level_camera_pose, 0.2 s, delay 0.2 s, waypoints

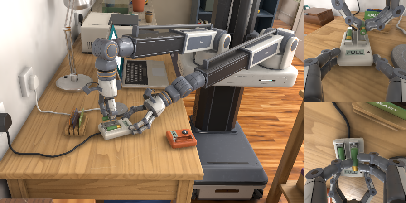R -123 550 829, 5 99 -11, -45 12 88, 7, tips 0 -13 130, 12 11 132, -12 12 132. L -54 583 844, -79 42 -46, -46 9 88, 68, tips 0 45 146, 12 -38 146, -12 -43 147. Camera 1343, 3 50 87, 100 -5 0
R469638457505599489455512588007t500500500i500500500m500500500 L487646461421542454454509588068t500500500i500500500m500500500

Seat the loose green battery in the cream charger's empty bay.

R469638457505599489455512588000t500519485i500482487m500482488 L487646461421542456455509589053t500498500i500499500m500504500
